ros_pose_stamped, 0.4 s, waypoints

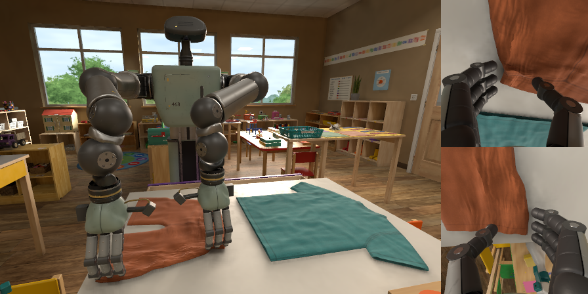R 690 -195 820, -1 0 -100, 100 0 -1, 53, tips 0 -36 145, 23 34 147, 0 34 147, -23 35 147. L 639 34 818, -1 0 -100, -99 -11 1, 55, tips 0 37 145, 23 -35 147, 0 -35 147, -23 -35 147. Base. Camera 1131 -38 1167, -96 18 -23, 18 98 0
right_pose: {position: {x: 0.6903, y: -0.1948, z: 0.8203}, orientation: {x: -0.707, y: -0.707, z: 0.005, w: 0.001}}
right_gripper: {position: 0.0528}
right_thumb: {thumb_x: 0.0000, thumb_y: -0.0362, thumb_z: 0.1451}
right_index: {index_x: 0.0230, index_y: 0.0341, index_z: 0.1467}
right_middle: {middle_x: 0.0000, middle_y: 0.0343, middle_z: 0.1468}
right_ring: {ring_x: -0.0230, ring_y: 0.0350, ring_z: 0.1466}
left_pose: {position: {x: 0.6388, y: 0.0336, z: 0.8176}, orientation: {x: 0.744, y: -0.668, z: -0.004, w: 0.001}}
left_gripper: {position: 0.0546}
left_thumb: {thumb_x: 0.0000, thumb_y: 0.0373, thumb_z: 0.1451}
left_index: {index_x: 0.0230, index_y: -0.0350, index_z: 0.1469}
left_middle: {middle_x: 0.0000, middle_y: -0.0351, middle_z: 0.1469}
left_ring: {ring_x: -0.0230, ring_y: -0.0352, ring_z: 0.1472}
base: {forward: 0.0000, left: 0.0000, turn_left: 0.000}

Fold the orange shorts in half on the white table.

right_pose: {position: {x: 0.6990, y: -0.1951, z: 0.8099}, orientation: {x: -0.707, y: -0.708, z: 0.004, w: -0.001}}
right_gripper: {position: 0.0403}
right_thumb: {thumb_x: 0.0000, thumb_y: -0.0320, thumb_z: 0.1452}
right_index: {index_x: 0.0230, index_y: 0.0313, index_z: 0.1468}
right_middle: {middle_x: 0.0000, middle_y: 0.0310, middle_z: 0.1468}
right_ring: {ring_x: -0.0230, ring_y: 0.0317, ring_z: 0.1466}
left_pose: {position: {x: 0.6471, y: 0.0328, z: 0.8085}, orientation: {x: 0.754, y: -0.657, z: -0.004, w: 0.001}}
left_gripper: {position: 0.0439}
left_thumb: {thumb_x: 0.0000, thumb_y: 0.0331, thumb_z: 0.1451}
left_index: {index_x: 0.0230, index_y: -0.0307, index_z: 0.1470}
left_middle: {middle_x: 0.0000, middle_y: -0.0308, middle_z: 0.1470}
left_ring: {ring_x: -0.0230, ring_y: -0.0310, ring_z: 0.1473}
base: {forward: -0.0001, left: 0.0000, turn_left: 0.000}
